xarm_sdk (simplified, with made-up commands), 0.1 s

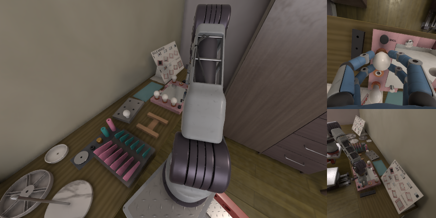R 694 -585 82, 0 0 -100, -38 93 0, 30, tips 19 -23 146, 18 23 146, -18 23 147, -18 -23 146. Base. Camera 296 132 571, 49 -50 -72, -71 -70 0
arm.set_servo_cartesian([694.5, -585.0, 81.9, -180.0, -0.1, -157.8])
arm.set_gripper_position(200)
arm.move_thumb(18.6, -22.8, 146.4)
arm.move_index(18.4, 22.9, 146.5)
arm.move_middle(-18.4, 22.6, 146.5)
arm.move_ring(-18.4, -23.2, 146.1)
base.move(0.0, 0.0, 0.0)

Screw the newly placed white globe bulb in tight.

arm.set_servo_cartesian([694.5, -585.0, 82.0, -180.0, -0.1, -175.8])
arm.set_gripper_position(6)
arm.move_thumb(18.6, -7.8, 140.4)
arm.move_index(18.4, -0.1, 137.5)
arm.move_middle(-18.4, -0.4, 137.5)
arm.move_ring(-18.4, -1.2, 138.1)
base.move(0.1, 0.0, 0.0)
